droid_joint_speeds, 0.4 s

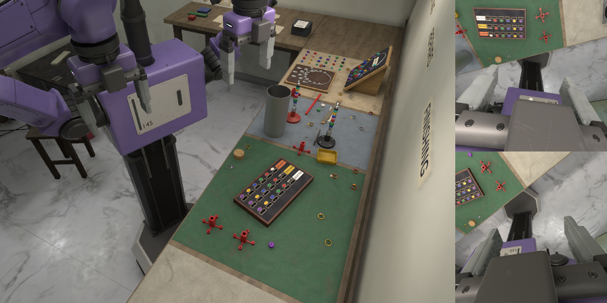R joints 160 37 64 88 23 -148 109, 380 -190 581, 0 0 -100, 0 -100 0, 94. L joints 154 19 65 71 23 -143 106, 414 91 594, 0 0 -100, 0 -100 0, 94. Torso joints 799. Base. Camera 861 -301 930, -57 43 -70, 61 79 -1

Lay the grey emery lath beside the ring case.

[0.01, 0.01, 0.00, 0.01, 0.00, 0.00, 0.00, 0.00, 0.00, 0.00, 0.00, 0.00, 0.00, 0.00, 0.00, 0.00, 0.000, 0.128, 0.013, 0.534]
